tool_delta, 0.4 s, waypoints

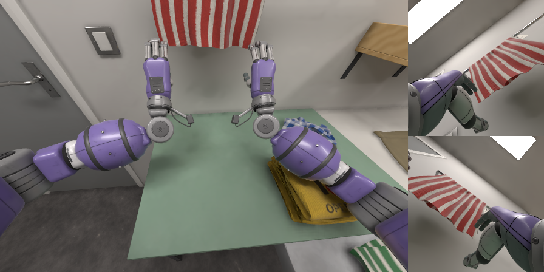R 147 143 481, -8 -6 100, 1 -100 -5, 69, tips 15 5 125, 21 89 126, 4 88 125, -12 89 121. L -117 132 457, -9 -6 99, -1 100 6, 69, tips 15 -5 124, 21 -89 125, 4 -89 125, -12 -89 122. Base. Head 0 45. Camera 1250, 0 71 71, 100 0 0

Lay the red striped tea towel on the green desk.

R500527545449500500500t500500500i500500500m500500500r500501500 L500475546551500500501t500499500i500500500m500500500r500500500 B500500500
